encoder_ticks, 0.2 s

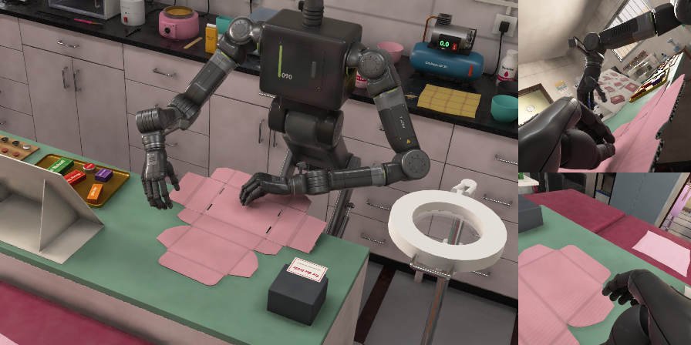R joints 42 22 -18 82 50 -77 10, 582 -162 901, -11 37 -92, 96 26 -1, 74, tips 15 2 125, 21 91 126, 4 92 126, -12 92 121, -28 94 108. L joints 21 37 -52 106 88 -11 -51, 422 -8 848, 36 -61 -71, -37 61 -71, 0, tips 15 -42 125, 21 -53 126, 4 -51 126, -12 -51 122, -27 -53 109. Torso joints 306. Camera 1910 685 2005, -77 -34 -54, -43 90 5
2526,2293,1844,2984,2612,1166,2159,74,15,2,125,21,91,126,4,92,126,-12,92,121,-28,94,108,2292,2464,1461,3253,3049,1920,1469,0,15,-42,125,21,-53,126,4,-51,126,-12,-51,122,-27,-53,109,306

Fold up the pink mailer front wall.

2522,2294,1834,2968,2535,1203,2207,74,15,2,125,21,91,126,4,92,126,-12,92,121,-28,93,108,2240,2412,1521,3190,3193,1871,1262,0,16,-57,119,21,-46,123,4,-48,124,-12,-51,122,-27,-53,109,306
